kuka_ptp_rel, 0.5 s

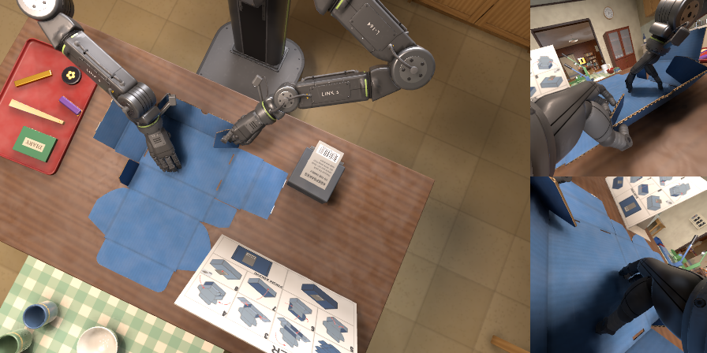R joints 80 27 -101 97 53 -44 42, 526 17 12, 3 2 -100, 71 70 3, 81, tips 13 -11 102, 18 89 104, 4 91 105, -10 90 102, -23 88 86. L joints 44 77 -79 136 -1 -28 99, 414 150 52, 21 -51 -83, -92 18 -34, 23, tips 13 -17 91, 13 -67 91, 5 -37 62, -8 -34 56, -18 -33 50. Torso joints 658. Base. Camera 607 341 1047, -12 -5 -99, -41 91 1

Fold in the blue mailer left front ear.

R: GRIP(72.9)
R: SET_middle({middle_x -1.0, middle_y -1.3, middle_z 0.0})
L: PTP_REL {A1 -0.55, A2 -0.92, A3 0.06, A4 0.29, A5 -0.69, A6 -1.18, A7 0.14}
L: GRIP(0.0)
L: SET_thumb({thumb_x 2.9, thumb_y -24.7, thumb_z -9.5})
L: SET_index({index_x 5.2, index_y 28.1, index_z -9.6})
L: SET_middle({middle_x 0.0, middle_y -0.6, middle_z -3.8})
L: SET_ring({ring_x 0.1, ring_y -0.2, ring_z -2.8})
L: SET_little({little_x 0.7, little_y -1.0, little_z -2.8})
